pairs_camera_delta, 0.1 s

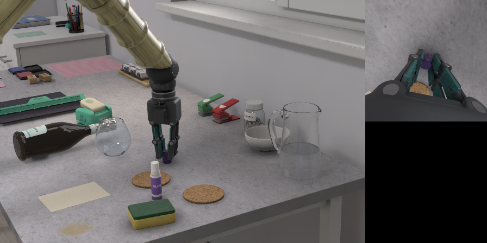R -44 79 1653, 4 95 31, 95 6 -30, 21. Camera 629, -5 -95 -31

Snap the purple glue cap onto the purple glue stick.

position x=+0 y=-2 z=-1 rotation rx=+0.0 ry=+0.0 rz=-0.1 grip=-8
